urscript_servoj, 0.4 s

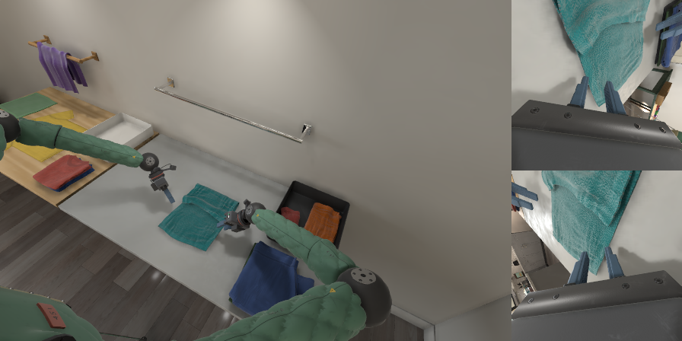R joints 87 44 -118 102 -50 39 -3, 697 -98 61, -18 65 -74, 45 -61 -65, 30. L joints 86 52 -116 101 -50 45 -11, 699 194 61, -18 -65 -74, -46 -61 64, 30. Torso joints 732. Base. Camera 202 -422 1011, 66 26 -70, 45 -89 9
servoj([1.5249, 0.7702, -2.0593, 1.7812, -0.8806, 0.6779, -0.0575]) # right
rq_move(185) # right
servoj([1.5066, 0.9095, -2.0303, 1.7639, -0.8656, 0.7895, -0.1951]) # left
rq_move(185) # left
set_torso([0.732])
set_base([0.000, 0.000, 0.0000])

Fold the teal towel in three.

servoj([1.6489, 0.7467, -2.1334, 1.8892, -1.0566, 0.7367, -0.0379]) # right
rq_move(169) # right
servoj([1.6208, 0.9079, -2.0926, 1.8793, -1.0550, 0.8546, -0.1818]) # left
rq_move(169) # left
set_torso([0.731])
set_base([0.000, 0.000, 0.0004])
